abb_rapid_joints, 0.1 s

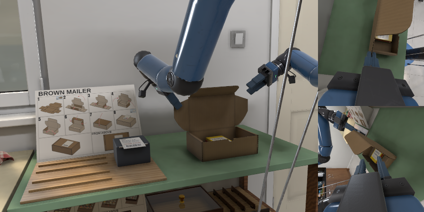R joints 16 19 90 60 -108 -32, 546 -155 242, 8 83 -55, 64 -47 -61, 36. L joints 8 26 79 37 -108 -87, 582 157 190, -2 -58 -81, -100 0 2, 2. Torso joints 746. Base. Camera -428 517 376, 95 -27 -17, -28 -96 -4
T_ROB_R: MoveAbsJ [15.6,18.8,89.8,60.1,-108.0,-32.1], vmax, fine, tool0;
T_ROB_R: g_MoveTo 36.0;
T_ROB_L: MoveAbsJ [8.0,26.3,79.5,37.0,-108.3,-86.6], vmax, fine, tool0;
T_ROB_L: g_MoveTo 1.9;
Set_torso [745.8];
Set_base [0.0,0.0,0.0];

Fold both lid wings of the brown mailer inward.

T_ROB_R: MoveAbsJ [13.5,20.9,90.3,51.3,-109.2,-55.8], vmax, fine, tool0;
T_ROB_L: MoveAbsJ [7.8,26.3,79.6,36.6,-108.4,-86.5], vmax, fine, tool0;
T_ROB_L: g_MoveTo 0.3;
Set_base [-0.1,0.0,0.0];
